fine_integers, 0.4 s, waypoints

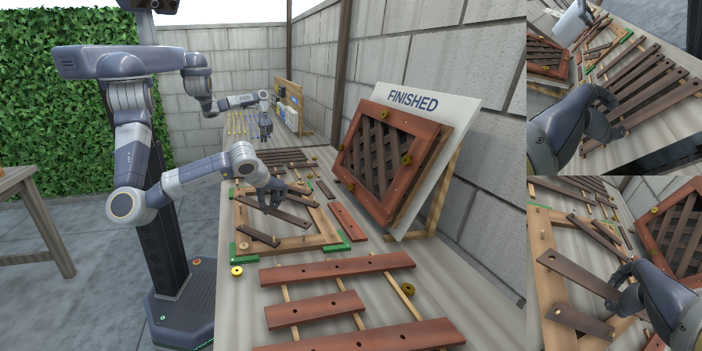R 458 -176 96, 1 0 -100, 45 89 0, 26, tips 14 25 124, 24 65 125, 7 66 126, -10 43 56, -22 42 51. L 288 503 105, 0 0 -100, -33 94 1, 40, tips 15 -19 125, 24 -74 125, 6 -74 126, -10 -40 66, -21 -40 59. Base. Camera 599 -843 536, -21 88 -43, 98 21 -4
45842,-17595,9631,7313,30465,44,2555,1421,2513,12424,2370,6535,12532,703,6602,12570,-1048,4276,5565,-2206,4180,5106,28818,50346,10494,5279,-30937,-72,4030,1513,-1897,12453,2405,-7416,12526,615,-7438,12563,-1018,-4004,6586,-2136,-3952,5904,0,0,0

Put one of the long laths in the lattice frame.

45629,-17365,9272,7205,30530,44,1137,1585,3666,12128,2292,5987,12394,603,5902,12370,-1070,4303,5525,-2138,4087,5187,28777,50331,10487,5283,-30937,-69,4008,1504,-1926,12449,2402,-7423,12525,613,-7443,12560,-1028,-4027,6542,-2102,-3956,5907,47,-53,-2
